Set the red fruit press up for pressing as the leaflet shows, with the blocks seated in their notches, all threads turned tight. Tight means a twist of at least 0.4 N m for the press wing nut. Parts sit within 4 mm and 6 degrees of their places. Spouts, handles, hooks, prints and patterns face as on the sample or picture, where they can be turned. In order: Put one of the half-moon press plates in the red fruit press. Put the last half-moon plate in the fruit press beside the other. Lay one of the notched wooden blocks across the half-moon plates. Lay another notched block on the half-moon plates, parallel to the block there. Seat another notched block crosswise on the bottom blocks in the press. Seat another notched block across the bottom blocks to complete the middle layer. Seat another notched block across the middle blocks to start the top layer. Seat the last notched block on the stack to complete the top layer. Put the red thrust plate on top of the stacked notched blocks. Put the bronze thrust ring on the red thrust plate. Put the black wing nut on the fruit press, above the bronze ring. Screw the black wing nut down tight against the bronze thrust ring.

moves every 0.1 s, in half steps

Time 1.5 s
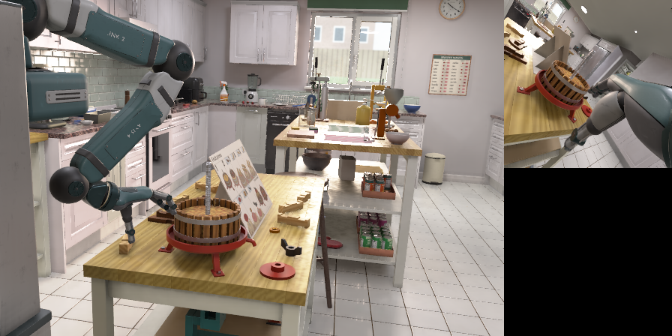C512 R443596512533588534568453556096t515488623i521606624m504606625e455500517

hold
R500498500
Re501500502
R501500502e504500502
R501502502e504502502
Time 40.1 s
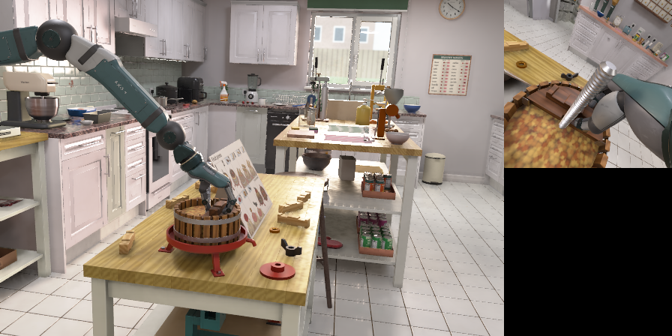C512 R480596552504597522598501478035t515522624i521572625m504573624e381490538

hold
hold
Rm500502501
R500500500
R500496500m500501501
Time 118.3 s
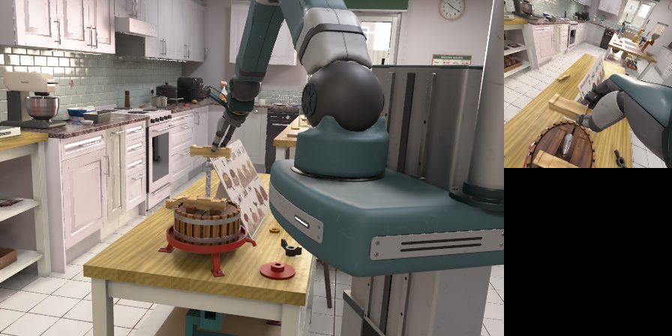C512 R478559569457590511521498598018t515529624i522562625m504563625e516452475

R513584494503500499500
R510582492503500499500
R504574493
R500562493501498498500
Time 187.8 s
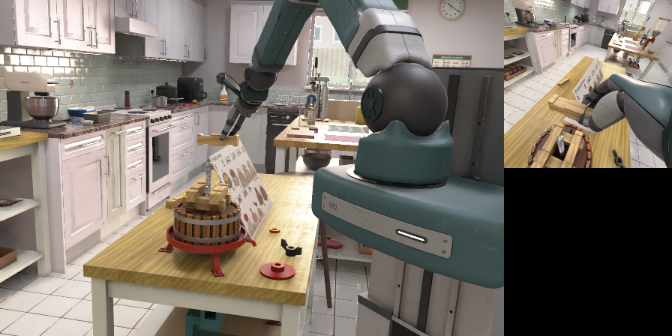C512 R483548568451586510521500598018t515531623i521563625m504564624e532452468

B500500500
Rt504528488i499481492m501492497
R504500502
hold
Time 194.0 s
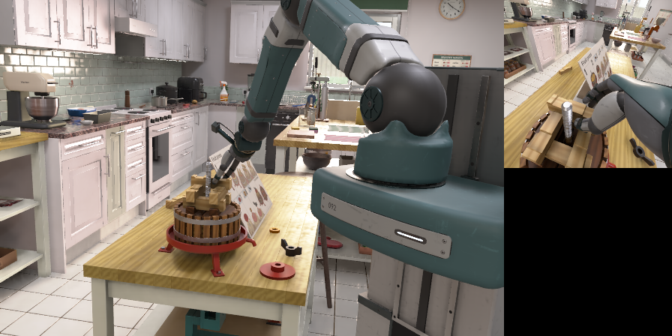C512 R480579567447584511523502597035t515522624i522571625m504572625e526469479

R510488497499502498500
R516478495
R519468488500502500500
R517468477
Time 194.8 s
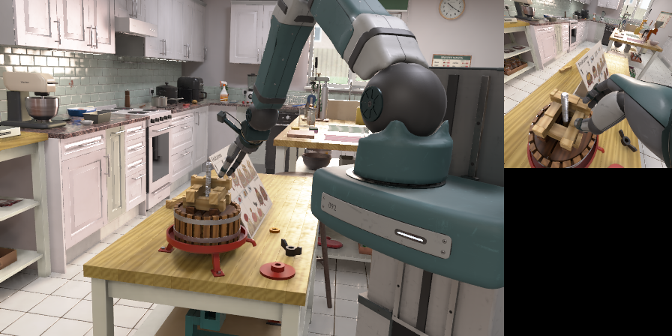C512 R484572554450586509520502598034t515522624i522571625m504572625e529458472

R476526400500480493500
R473530395500480493500
R470532392498478491500
R469530393498476491500
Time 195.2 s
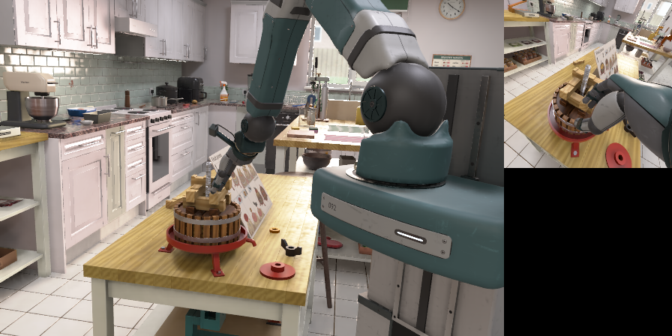C512 R480578532454589502505501600034t515522624i522571625m504572625e525454466

R469530393500476493500
R470532392501474492500
R469532390501474492500
R469532390500474493500
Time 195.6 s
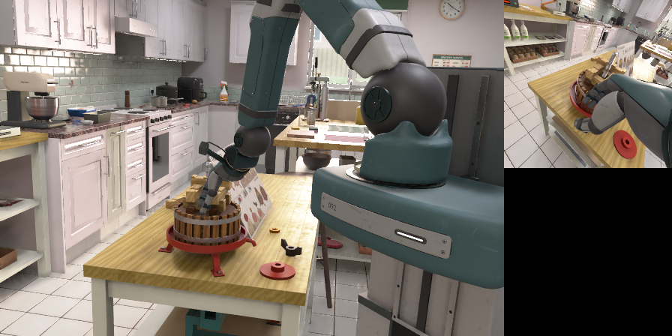C512 R474585509460592495487500599034t515522624i522571625m504572625e518454462

R469532390500472493500
R467532392501470492500
R467532392502468493500
R470534395502468493500
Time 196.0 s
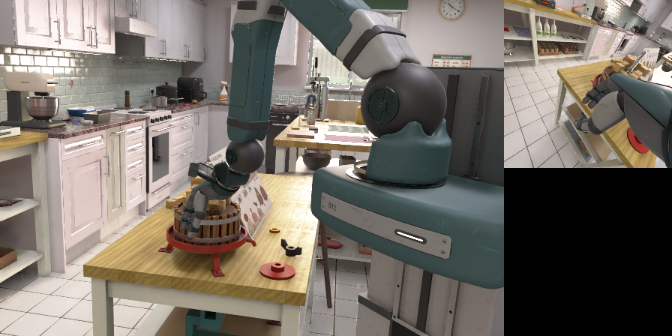C512 R469591489466593489468500595034t515522624i522571625m504572625e509456457

R473540405501472494500
R475546418499476496500
R483548438500482497500
R487544457502486499500
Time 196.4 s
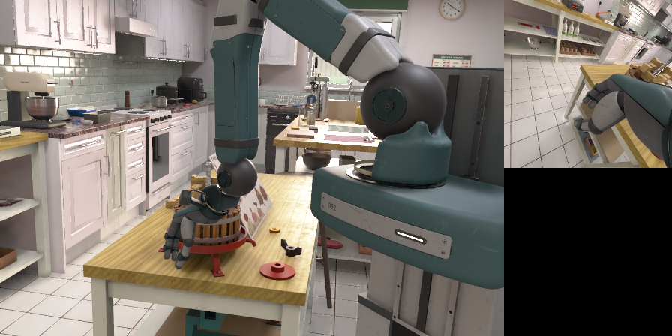C512 R464601470473595484449501586034t515522624i522571625m504572625e498464453

R493536475
R496528488500496500500
R498516497
R499506498
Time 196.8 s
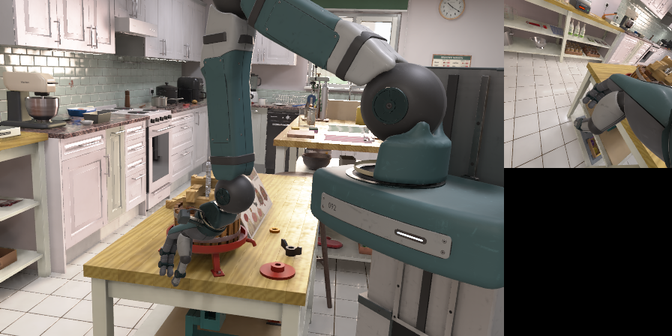C512 R464607466474595483446500584034t515522624i522571625m504572625e494470454

hold
hold
hold
B502500498
B508500493
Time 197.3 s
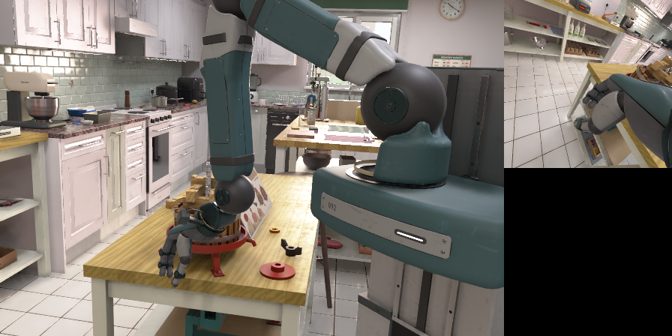C512 R463607466474595483446500584034t515522624i522571625m504572625e494470454

B517500484
B527499474
R499502498 B537499465
R500502500 B546498458
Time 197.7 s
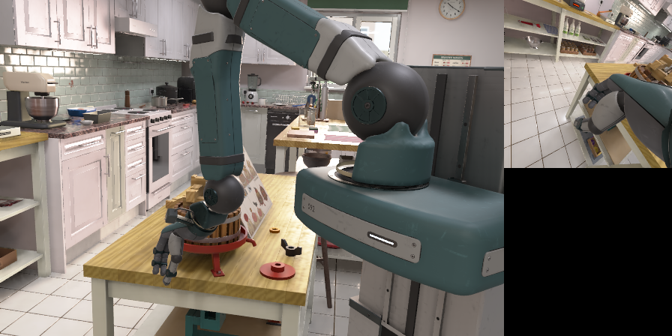C512 R458607468473595485452500588034t515522624i522571625m504572625e487470453

B553498452
R499500501 B559497445
B564497441
B567496438
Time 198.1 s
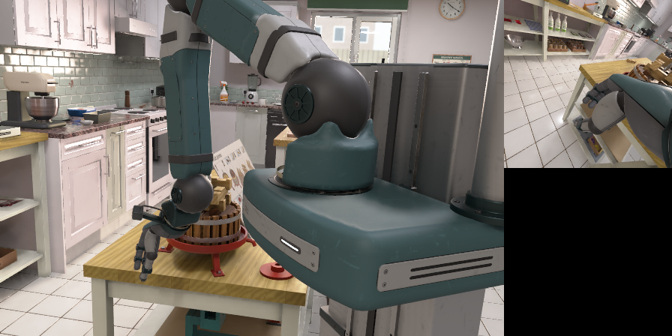C512 R446607472471595489467500594034t515522624i522571625m504572625e472470453

B570496436
B570496435
B569496436
B567496437
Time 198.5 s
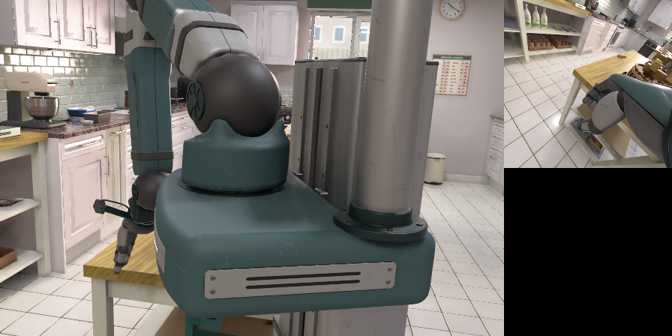C512 R432607480470595495485500599034t515522624i522571625m504572625e455470456

B564496441
B560497446
B553497453
B545498459
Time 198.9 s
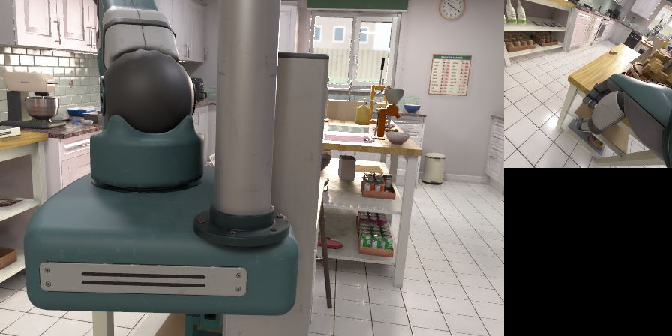C512 R422607488469595500500500600034t515522624i522571625m504572625e440470462

B537498466
B528499475
B519499484
R501500498 B509499493
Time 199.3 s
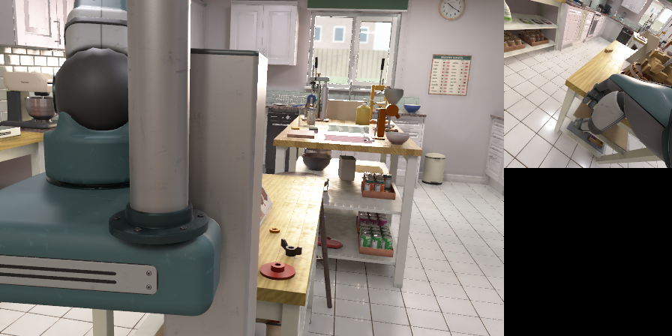C512 R416607494470595503510500600034t515522624i522571625m504572625e433470465

B503499497
B503499496
B507499492
R498500501 B512499489
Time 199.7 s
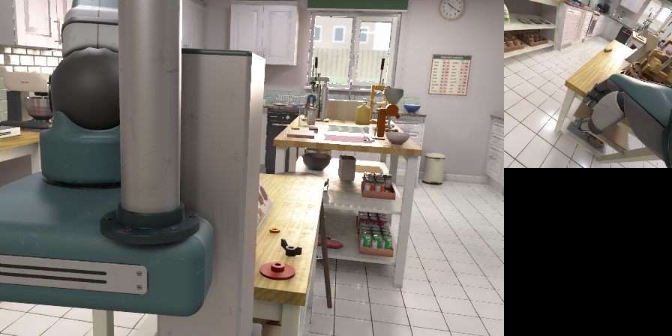C512 R416607494469595503511500599034t515522624i522571625m504572625e432470466

B516499488
B519499487
B522499485
B526499482
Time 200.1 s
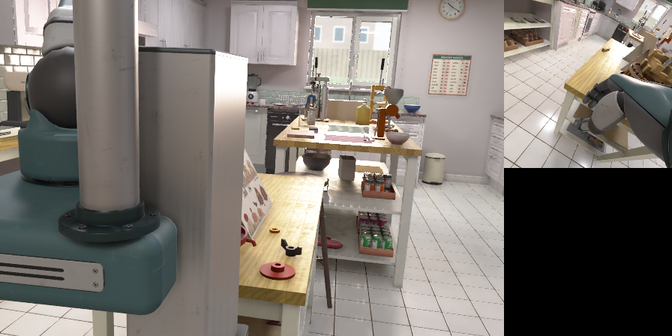C512 R413607498469595505516500599034t515522624i522571625m504572625e427470469

B529499479
B533499477
B536499474
B539499471
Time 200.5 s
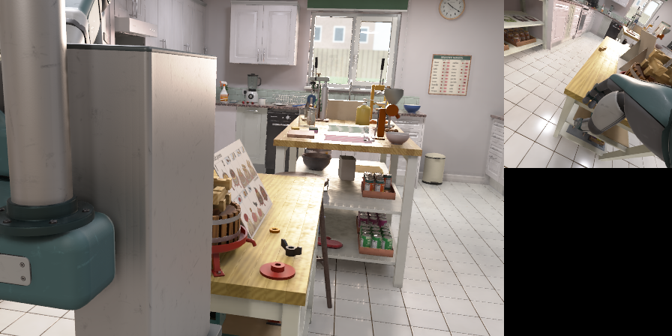C512 R408607503470595507524500597034t515522624i522571625m504572625e420470473

B542499468
B546498466
B548498463
B551498461
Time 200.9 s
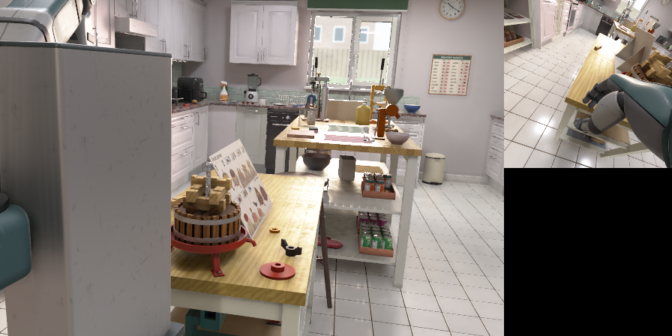C512 R401607512471595510534500594034t515522624i522571625m504572625e410470480

R502500500 B554498460
B556498457
B558498454
B561497452
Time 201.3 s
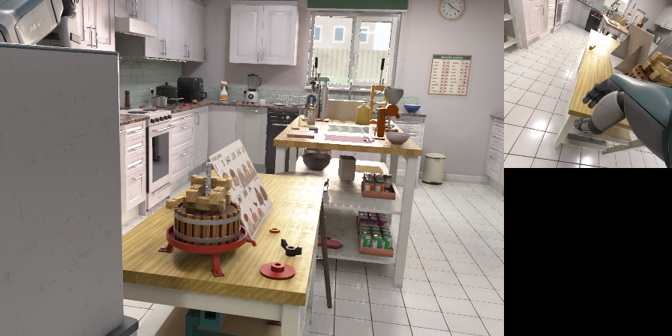C512 R394607523473595514546500589034t515522624i522571625m504572625e398470491

B564497449
B566497448
B567497447
B569497445
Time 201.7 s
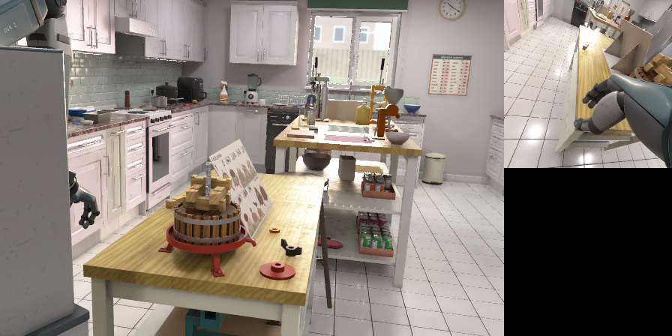C512 R387607537475595518559500580034t515522624i522571625m504572625e387470505

B571496444
B572496442
B573496441
B575496441
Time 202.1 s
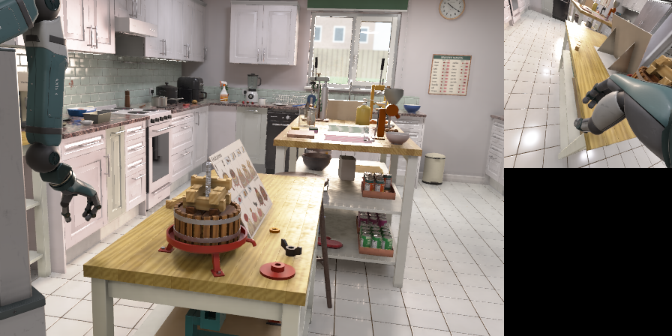C512 R383607554479595522572500569034t515522624i522571625m504572625e377470522

B576496440
B576496439
B577495438
B577495438
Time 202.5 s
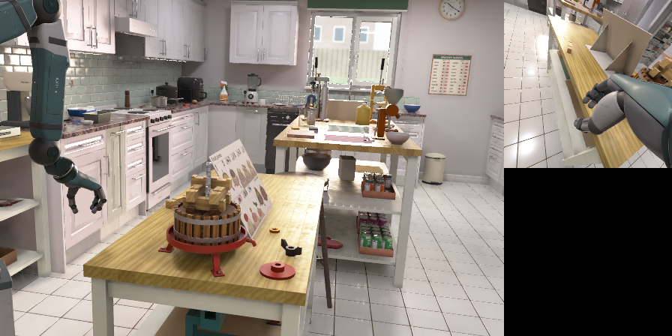C512 R381607570482595525583500556034t515522624i522571625m504572625e370470542

B578495439
B578495439
B578495438
B577495439
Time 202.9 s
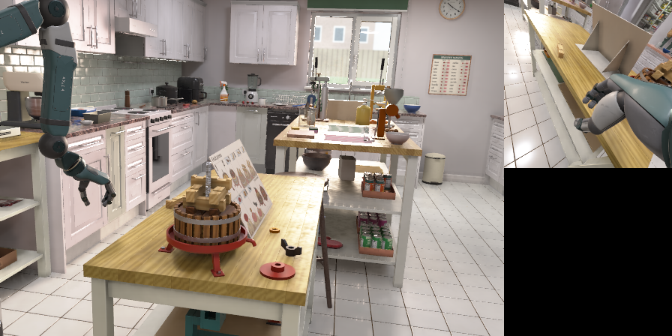C512 R384607589488595528592500540034t515522624i522571625m504572625e367470564

B577495441
B577496441
B576496442
B575496441
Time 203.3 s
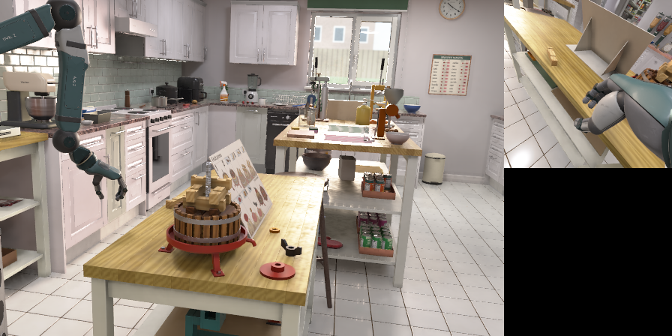C512 R390607609494595530598500520034t515522624i522571625m504572625e367470585

B574496442
B573496444
B571496445
B570496445
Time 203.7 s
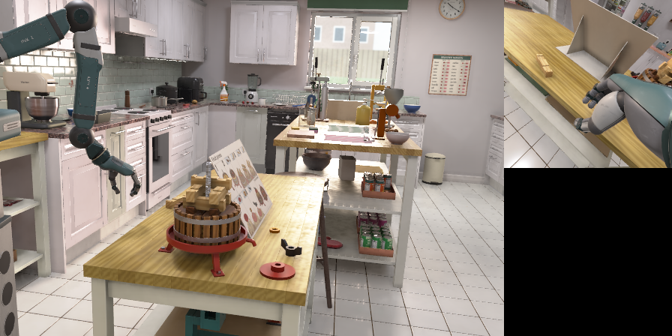C512 R398607625499595531600500502034t515522624i522571625m504572625e372470605

B567496448
B566497449
B564497452
B562497453
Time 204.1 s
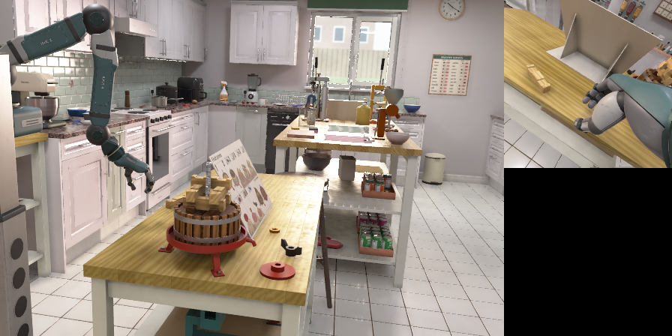C512 R407607636503595531599500488034t515522624i522571625m504572625e379470622

B560497454
B557498456
B555498459
B552498460
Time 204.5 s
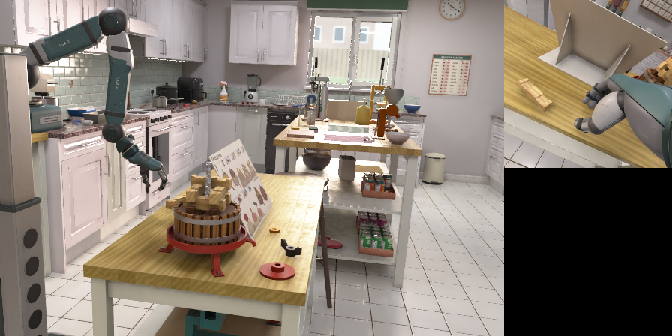C512 R418607647508595530596500472034t515522624i522571625m504572625e387470636

B550498462
B546498465
B543499467
B540499470
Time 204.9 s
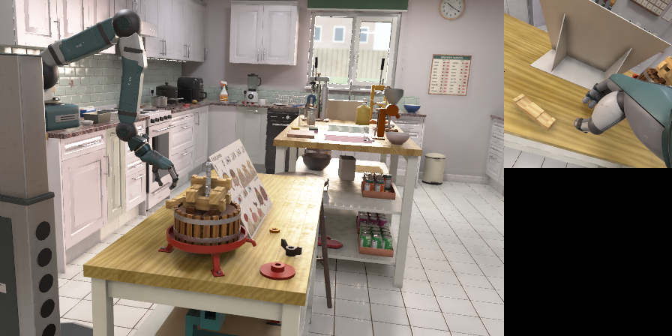C512 R427607654511595528592500462034t515522624i522571625m504572625e396470646

B537499472
R500500500 B534499474
B531499477
B527499480
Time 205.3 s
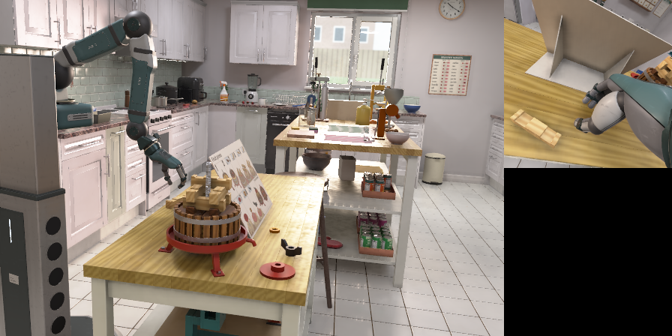C512 R434607658514595528589500455034t515522624i522571625m504572625e402470653

B524500483
R500500500 B520500486
B517500488
B513500489
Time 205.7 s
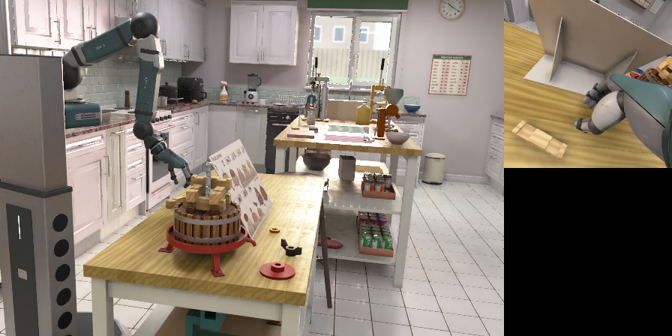C512 R439607661515595527587500450034t515522624i522571625m504572625e407470658

B510500491
B506500494
hold
hold
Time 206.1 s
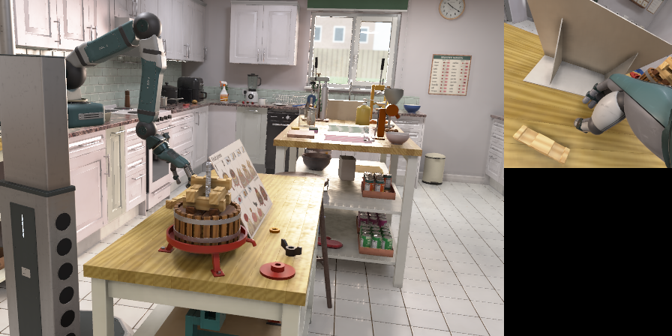C512 R441607662515595527586500449034t515522624i522571625m504572625e408470659

hold
B500500500
hold
hold
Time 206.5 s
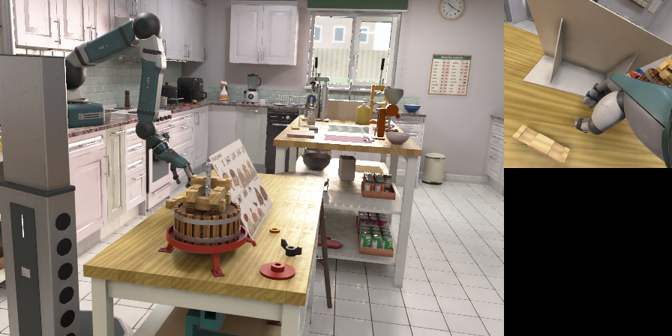C512 R441607662515595527586500449034t515522624i522571625m504572625e408470659

hold
R493502507t500495500i499505500m500505500
R485506517502500498500
R475512527504500497500
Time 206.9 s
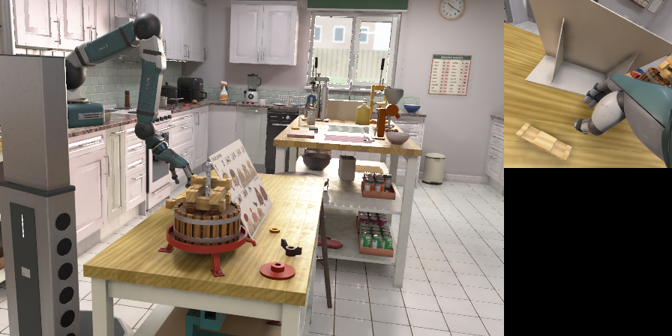C512 R440608663516595527586501449038t515520624i521573625m504574625e409471660

R468516535506498497500
R467516539506498497500
R467516539505498495500
R473514532505498495500
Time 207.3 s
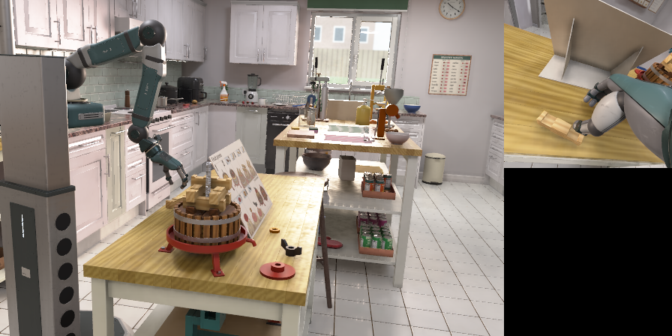C512 R433611670518593531587500450044t515517624i521576625m504577625e412476665

R480510522504498497500
R488504512
hold
R500500502
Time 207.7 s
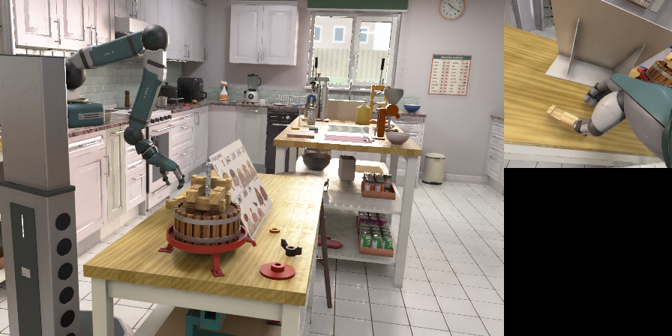C512 R430612674519592533587500451044t515517624i521576625m504577625e414479667

hold
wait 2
R500514500
R500530500
R502548500500500502500
